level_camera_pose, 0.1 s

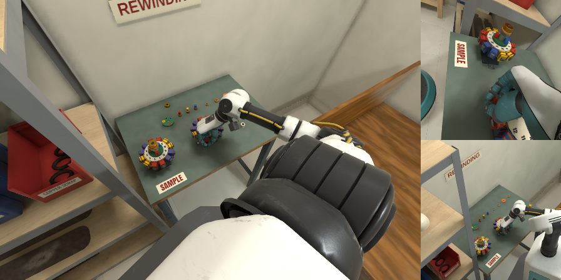R -14 646 424, 0 99 -17, -100 0 -2, 0, tips 16 38 122, 17 53 123, 6 44 72, -10 41 64, -21 40 58. Base. Head -45 55. Camera 1528, 0 82 57, 100 0 0
R496662356500599483400500498000t500500500i500500500m500500500r500500500l500500500 B500500500 E500500

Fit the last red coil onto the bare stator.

R496662359t500510497i501492496m500500497r500500497l500500498
